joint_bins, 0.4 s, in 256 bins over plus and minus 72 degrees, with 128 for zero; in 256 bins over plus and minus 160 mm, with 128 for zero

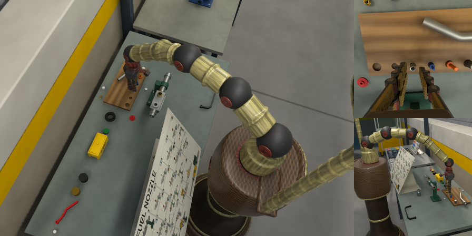R joints 30 69 15 52 0 44 -25, 693 -375 74, 0 0 -100, -9 -100 0, 27. Torso joints 424. Base. Camera 374 526 1556, 2 -46 -89, -97 -23 9

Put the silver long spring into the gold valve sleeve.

128 131 128 126 128 126 128 19 128 128 128 128
